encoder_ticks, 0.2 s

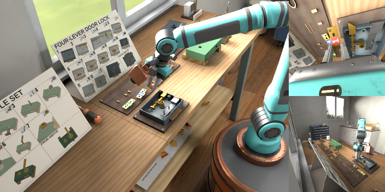R joints -48 -7 111 0 60 -52, 446 434 932, 19 21 -96, -96 -15 -22, 24. Camera -285 1117 1737, 57 -50 -65, -69 -72 -5
1498,1968,3311,2050,2725,1458,24

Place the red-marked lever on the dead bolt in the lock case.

1420,1961,3310,2030,2767,1540,0
